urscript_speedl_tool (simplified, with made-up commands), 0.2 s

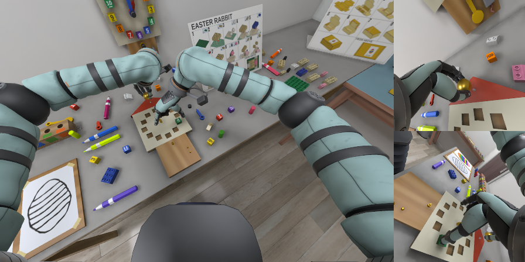R -97 382 267, 0 100 1, -94 0 -34, 60, tips 13 -10 103, 13 89 104, 5 37 62. L -216 410 413, 0 100 -1, 84 0 -55, 26, tips 13 -20 104, 20 -58 105, 6 -59 105. Base. Head 0 45. Camera 1237, 0 87 50, 100 0 0

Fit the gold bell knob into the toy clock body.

right: speedl(in_tool([0.074, 0.077, 0.023, 0.02, 0.00, 0.32]), a=5)
right: rq_move(62)
right: set_thumb([0.000, 0.000, 0.000])
right: set_index([0.000, 0.000, 0.000])
right: set_middle([0.000, 0.000, 0.000])
left: speedl(in_tool([0.011, 0.010, 0.089, 0.03, 0.01, -0.24]), a=5)
left: rq_move(221)
left: set_thumb([0.000, 0.000, 0.000])
left: set_index([0.000, 0.000, 0.000])
left: set_middle([0.000, 0.000, 0.000])
set_base([0.000, 0.000, 0.00])
set_head([0.00, 0.00])
